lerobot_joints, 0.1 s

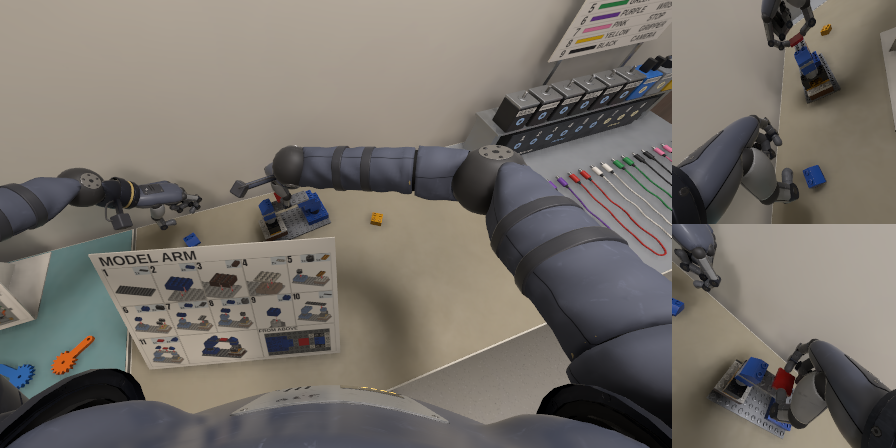R joints 74 -1 -98 74 43 -56 62, 556 152 134, 0 0 -100, 88 48 0, 16, tips 18 25 107, 18 67 108, 6 45 63, -10 43 56, -22 42 51. L joints 65 72 -95 84 119 -33 -55, 508 404 94, 0 0 -100, -71 70 0, 22, tips 16 -21 106, 17 -73 108, 6 -44 74, -10 -40 66, -21 -39 60. Torso joints 834. Base. Head 2 57. Camera 120 2 691, 54 2 -84, 3 -100 0
{"right_j1.pos": 73.6, "right_j2.pos": -0.6, "right_j3.pos": -98.3, "right_j4.pos": 74.1, "right_j5.pos": 43.2, "right_j6.pos": -56.2, "right_j7.pos": 61.7, "right_grip.pos": 16, "right_thumb_x.pos": 17.5, "right_thumb_y.pos": 25.2, "right_thumb_z.pos": 106.8, "right_index_x.pos": 18.0, "right_index_y.pos": 67.2, "right_index_z.pos": 107.6, "right_middle_x.pos": 6.3, "right_middle_y.pos": 44.7, "right_middle_z.pos": 62.7, "right_ring_x.pos": -9.9, "right_ring_y.pos": 43.4, "right_ring_z.pos": 55.5, "right_little_x.pos": -21.9, "right_little_y.pos": 42.0, "right_little_z.pos": 50.6, "left_j1.pos": 64.9, "left_j2.pos": 72.2, "left_j3.pos": -94.5, "left_j4.pos": 84.3, "left_j5.pos": 119.2, "left_j6.pos": -33.1, "left_j7.pos": -55.5, "left_grip.pos": 23, "left_thumb_x.pos": 16.2, "left_thumb_y.pos": -20.7, "left_thumb_z.pos": 106.2, "left_index_x.pos": 16.5, "left_index_y.pos": -72.8, "left_index_z.pos": 107.8, "left_middle_x.pos": 6.1, "left_middle_y.pos": -43.6, "left_middle_z.pos": 74.0, "left_ring_x.pos": -9.7, "left_ring_y.pos": -40.3, "left_ring_z.pos": 65.8, "left_little_x.pos": -21.3, "left_little_y.pos": -39.3, "left_little_z.pos": 59.6, "t1.pos": 833.7, "forward.pos": 0.0, "left.pos": 0.0, "turn_left.pos": 0.0, "pan.pos": 1.7, "tilt.pos": 57.3}

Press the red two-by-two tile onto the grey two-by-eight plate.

{"right_j1.pos": 72.5, "right_j2.pos": -1.3, "right_j3.pos": -99.6, "right_j4.pos": 72.6, "right_j5.pos": 41.6, "right_j6.pos": -55.7, "right_j7.pos": 64.1, "right_grip.pos": 0, "right_thumb_x.pos": 17.8, "right_thumb_y.pos": 36.6, "right_thumb_z.pos": 102.2, "right_index_x.pos": 19.6, "right_index_y.pos": 55.1, "right_index_z.pos": 102.1, "right_middle_x.pos": 6.3, "right_middle_y.pos": 44.7, "right_middle_z.pos": 62.7, "right_ring_x.pos": -10.1, "right_ring_y.pos": 43.7, "right_ring_z.pos": 55.3, "right_little_x.pos": -21.5, "right_little_y.pos": 42.1, "right_little_z.pos": 50.6, "left_j1.pos": 64.8, "left_j2.pos": 72.1, "left_j3.pos": -94.5, "left_j4.pos": 84.2, "left_j5.pos": 119.3, "left_j6.pos": -33.1, "left_j7.pos": -55.5, "left_grip.pos": 23, "left_thumb_x.pos": 16.9, "left_thumb_y.pos": -21.0, "left_thumb_z.pos": 107.0, "left_index_x.pos": 16.6, "left_index_y.pos": -72.8, "left_index_z.pos": 107.7, "left_middle_x.pos": 6.1, "left_middle_y.pos": -43.6, "left_middle_z.pos": 74.1, "left_ring_x.pos": -9.7, "left_ring_y.pos": -40.3, "left_ring_z.pos": 65.9, "left_little_x.pos": -21.4, "left_little_y.pos": -39.7, "left_little_z.pos": 59.5, "t1.pos": 834.3, "forward.pos": 0.0, "left.pos": 0.0, "turn_left.pos": 0.0, "pan.pos": 1.7, "tilt.pos": 57.3}
